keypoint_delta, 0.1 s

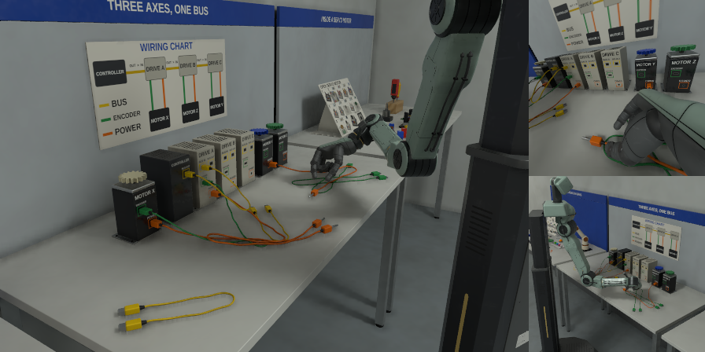R 198 468 1370, -35 73 -59, -86 0 51, 15, tips 19 32 148, 20 80 150, 8 52 89, -13 48 80. Base. Camera 521, 0 32 95, 100 0 0

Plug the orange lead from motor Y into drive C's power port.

R490502482496501504503501499t500500500i500500500m500500500r500500500 B500500500
